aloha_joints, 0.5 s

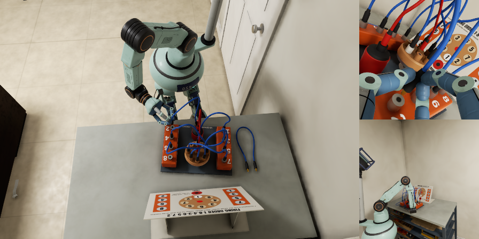R joints 69 42 133 91 93 -93, 319 -236 132, 94 34 -7, 35 -93 8, 6, tips 0 -14 145, 6 8 144, -4 8 143. Torso joints 272. Base. Camera 875 -464 1213, -44 22 -87, 45 89 0
[1.203, 0.739, 2.323, 1.591, 1.629, -1.619, 0.04, 0.000, -0.014, 0.145, 0.006, 0.008, 0.144, -0.004, 0.008, 0.143, 0.272, 0.000, 0.000, 0.000]

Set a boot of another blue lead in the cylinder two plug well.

[1.189, 0.797, 2.296, 1.604, 1.636, -1.656, 0.15, 0.000, 0.012, 0.130, -0.020, -0.011, 0.120, 0.018, -0.011, 0.121, 0.272, 0.000, 0.000, 0.000]
